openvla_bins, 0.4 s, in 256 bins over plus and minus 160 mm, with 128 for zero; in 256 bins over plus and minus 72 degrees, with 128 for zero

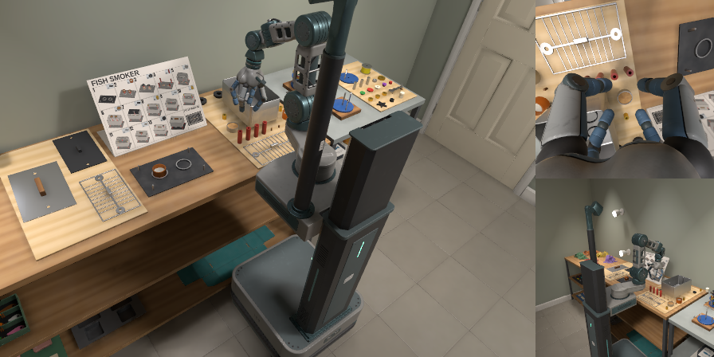R -88 -300 1608, -20 80 57, -93 -33 14, 63, tips 0 -41 157, 41 0 157, 0 41 158, -41 0 157. Base. Camera 1063, 9 -73 -68

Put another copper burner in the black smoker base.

186 92 164 126 131 128 102 128 128 128 128 128 128 128 128 128 128 128 128 128 128 128
